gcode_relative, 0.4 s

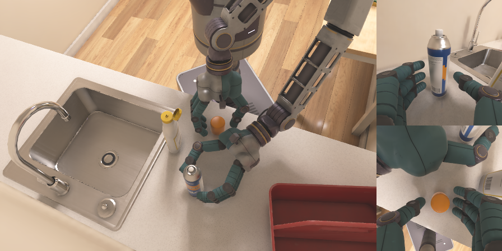R 543 -286 42, 26 -13 -96, -31 -95 4, 84, tips 0 -57 232, 37 55 234, 0 55 234, -37 55 234. L 732 -445 69, 21 -95 -22, -98 -21 0, 86, tips 0 59 232, 37 -55 234, 0 -55 234, -37 -55 234. Camera 1039 -497 968, -49 10 -86, 35 93 -10

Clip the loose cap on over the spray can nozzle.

T1 G91 G1 X0.1 Y0.1 Z0.0 A0.0 B0.0 C0.0 S65.0
T1 M100 (thumb) 0.0 11.4 -0.1
T1 M100 (index) 0.0 -12.4 0.0
T1 M100 (middle) 0.0 -12.4 0.0
T1 M100 (ring) 0.0 -12.4 -0.1
T2 G91 G1 X0.2 Y0.2 Z0.0 A0.0 B0.0 C0.0 S66.2
T2 M100 (thumb) 0.0 -12.3 -0.1
T2 M100 (index) 0.0 12.0 -0.4
T2 M100 (middle) 0.0 12.0 -0.4
T2 M100 (ring) 0.0 12.0 -0.4
